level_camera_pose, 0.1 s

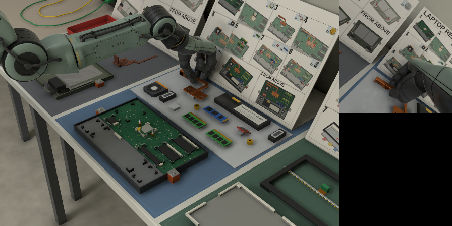R 59 769 1258, 6 100 5, 79 -8 61, 6, tips 19 43 149, 31 68 151, 8 68 150, -14 48 73. Base. Camera 790, -2 58 81, 100 3 0
R515692565506600505579492561006t500500500i500500500m500500500r500500500 B500500500

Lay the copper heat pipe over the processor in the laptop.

R514690564506600505579492561000t502517494i498491497m500493497r500501498
